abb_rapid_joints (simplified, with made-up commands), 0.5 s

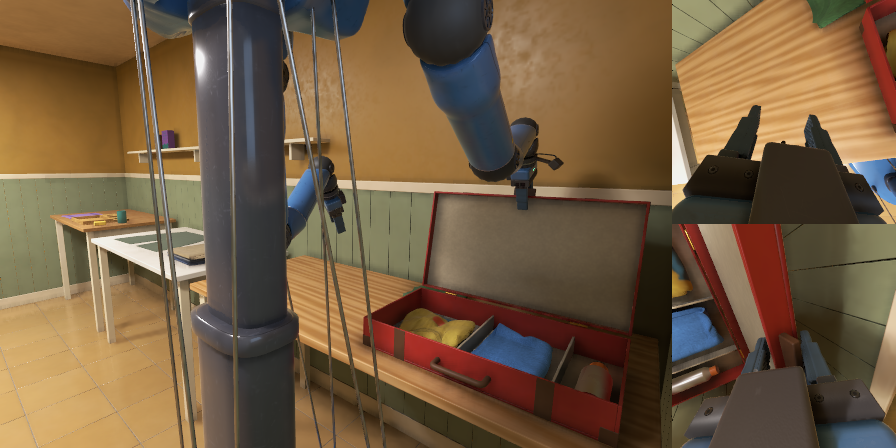R joints -6 54 58 -2 -89 -86, 789 -143 1205, 39 1 -92, 92 3 39, 42. L joints 19 -4 131 0 -94 -50, 470 349 1119, 52 17 -84, -40 -81 -42, 60. Torso joints 844. Base. Camera -401 -463 1308, 72 68 -16, 69 -73 0
T_ROB_R: MoveAbsJ [-6.5,54.4,57.6,-2.0,-89.2,-85.6], v10, fine, tool0;
T_ROB_R: g_MoveTo 42.0;
T_ROB_L: MoveAbsJ [19.2,-3.6,131.0,0.3,-94.3,-50.4], v10, fine, tool0;
T_ROB_L: g_MoveTo 59.6;
Set_torso [844.2];
Set_base [0.0,0.0,0.0];

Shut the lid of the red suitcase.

T_ROB_R: MoveAbsJ [-6.6,51.0,64.8,-2.1,-92.2,-85.7], v60, fine, tool0;
T_ROB_R: g_MoveTo 41.5;
T_ROB_L: MoveAbsJ [19.2,-3.8,131.3,0.3,-94.4,-50.5], v10, fine, tool0;
Set_base [-0.2,0.0,0.0];
